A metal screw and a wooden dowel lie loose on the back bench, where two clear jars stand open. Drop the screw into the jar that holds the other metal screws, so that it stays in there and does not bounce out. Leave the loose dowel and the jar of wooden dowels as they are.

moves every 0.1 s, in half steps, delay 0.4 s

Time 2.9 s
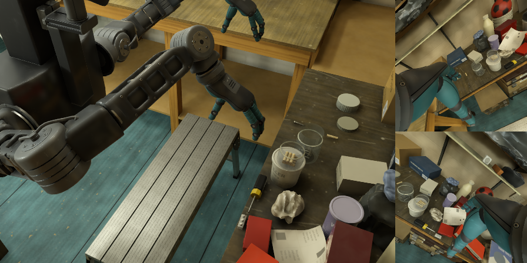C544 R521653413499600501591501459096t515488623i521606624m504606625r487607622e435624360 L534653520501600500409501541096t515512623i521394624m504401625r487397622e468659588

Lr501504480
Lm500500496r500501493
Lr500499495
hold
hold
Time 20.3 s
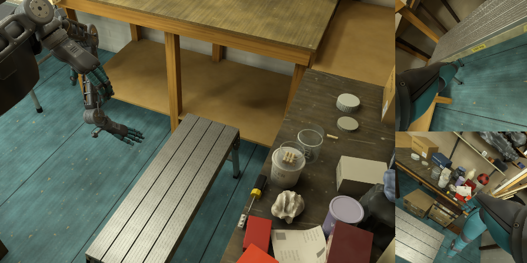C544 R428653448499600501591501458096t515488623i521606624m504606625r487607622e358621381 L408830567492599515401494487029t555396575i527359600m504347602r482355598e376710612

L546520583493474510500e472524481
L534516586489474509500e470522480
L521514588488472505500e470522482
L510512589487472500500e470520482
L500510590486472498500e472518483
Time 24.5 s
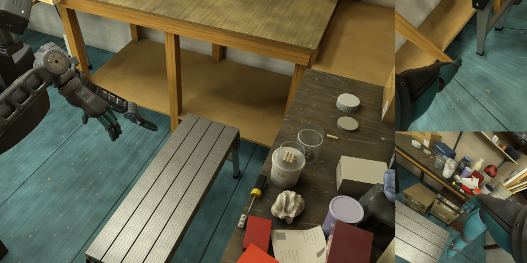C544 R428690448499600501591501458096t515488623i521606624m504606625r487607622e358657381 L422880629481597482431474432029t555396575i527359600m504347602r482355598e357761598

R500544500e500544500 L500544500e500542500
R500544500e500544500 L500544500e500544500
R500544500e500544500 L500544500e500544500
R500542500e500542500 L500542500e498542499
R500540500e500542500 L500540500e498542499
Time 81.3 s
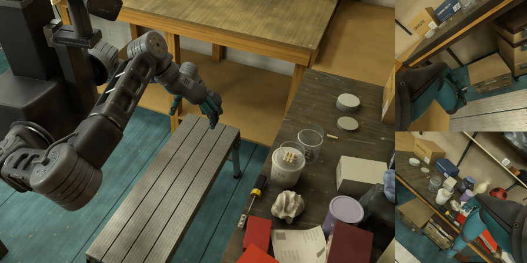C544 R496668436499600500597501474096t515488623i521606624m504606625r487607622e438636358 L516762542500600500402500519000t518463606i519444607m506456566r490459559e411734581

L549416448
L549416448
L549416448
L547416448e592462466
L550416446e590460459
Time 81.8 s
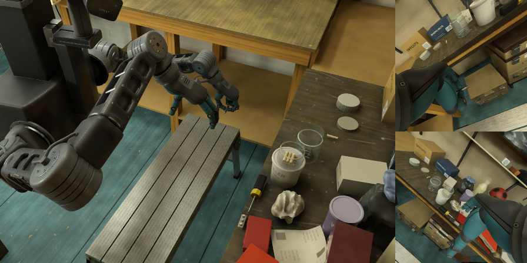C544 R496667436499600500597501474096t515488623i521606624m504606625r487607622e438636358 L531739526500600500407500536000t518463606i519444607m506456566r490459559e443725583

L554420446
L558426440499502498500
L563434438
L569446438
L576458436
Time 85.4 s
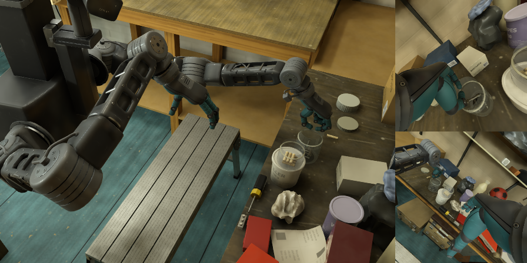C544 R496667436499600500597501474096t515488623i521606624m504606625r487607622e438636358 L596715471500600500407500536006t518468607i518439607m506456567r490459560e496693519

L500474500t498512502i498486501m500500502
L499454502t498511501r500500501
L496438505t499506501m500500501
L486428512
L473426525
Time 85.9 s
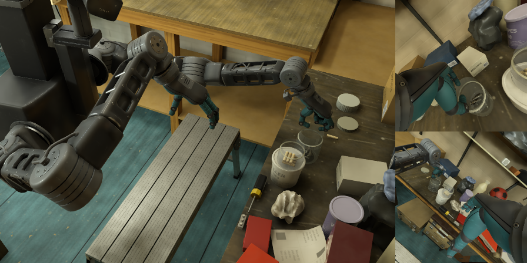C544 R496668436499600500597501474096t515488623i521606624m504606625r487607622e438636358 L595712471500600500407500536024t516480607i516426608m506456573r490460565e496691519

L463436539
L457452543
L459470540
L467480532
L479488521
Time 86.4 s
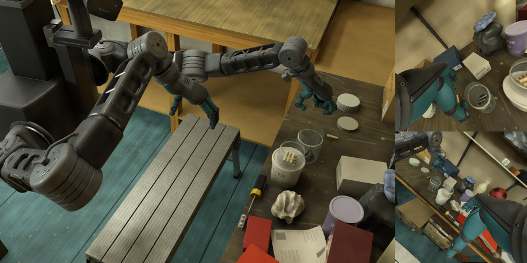C544 R496667436499600500597501474096t515488623i521606624m504606625r487607622e438636358 L590695476501600500407501536032t516486608i516421609m506457574r490460566e497687524

L491494510
hold
hold
hold
hold
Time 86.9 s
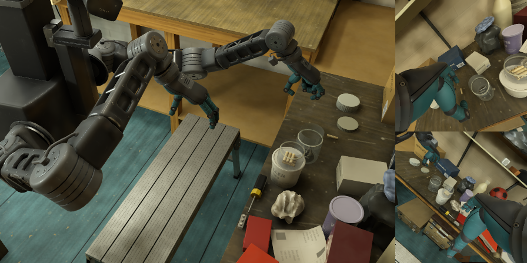C544 R496667436499600501597501474096t515488623i521606624m504606625r487607622e438636358 L583690483501600500407501536032t516486608i516421609m506457574r490460566e496691532

hold
L501500498
hold
hold
hold
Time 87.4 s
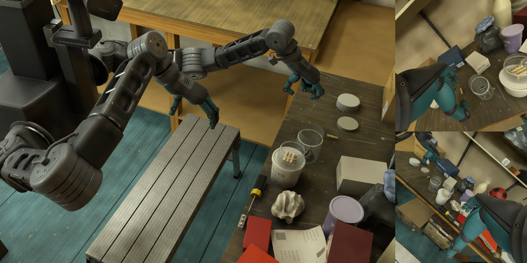C544 R496667436499600500597501474096t515488623i521606624m504606625r487607622e438636358 L583690483500600500407500536032t516486608i516421609m506457574r490460566e496691532

hold
hold
hold
hold
hold
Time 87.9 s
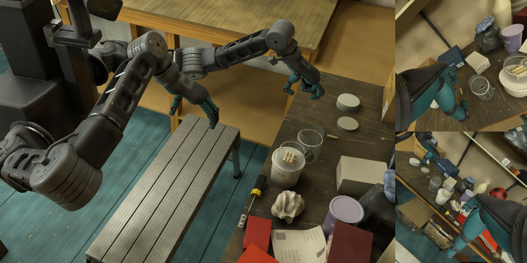C544 R496667436499600500597501474096t515488623i521606624m504606625r487607622e438636358 L583690483500600500407500536032t516486608i516421609m506457574r490460566e496691531

done
